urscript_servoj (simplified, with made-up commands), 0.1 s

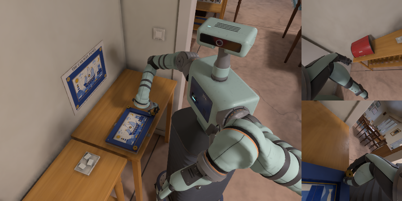R joints 22 62 -55 122 123 -134 -89, 196 -303 50, 1 0 -100, -94 -34 -1, 18, tips 13 22 105, 18 52 106, 3 53 105. L joints -14 114 55 95 140 -105 55, 377 414 575, 0 0 -100, -100 0 0, 81, tips 13 10 103, 18 -89 104, 3 -90 105. Torso joints 333. Base. Camera 511 601 1092, -23 -68 -70, -95 31 0
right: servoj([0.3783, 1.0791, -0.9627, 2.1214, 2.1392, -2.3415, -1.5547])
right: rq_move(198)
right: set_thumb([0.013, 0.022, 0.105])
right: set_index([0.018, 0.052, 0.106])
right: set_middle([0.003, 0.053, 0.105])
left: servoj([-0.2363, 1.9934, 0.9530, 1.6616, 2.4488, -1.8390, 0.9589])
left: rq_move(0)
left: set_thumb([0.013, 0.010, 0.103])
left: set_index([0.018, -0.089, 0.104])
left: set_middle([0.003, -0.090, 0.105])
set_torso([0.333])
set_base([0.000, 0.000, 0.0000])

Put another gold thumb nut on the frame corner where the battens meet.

right: servoj([0.3056, 1.1057, -0.8598, 2.0751, 2.1402, -2.1674, -1.4969])
right: rq_move(245)
right: set_thumb([0.014, 0.033, 0.102])
right: set_index([0.017, 0.044, 0.103])
right: set_middle([0.003, 0.049, 0.103])
left: servoj([-0.2358, 1.9932, 0.9534, 1.6627, 2.4490, -1.8402, 0.9604])
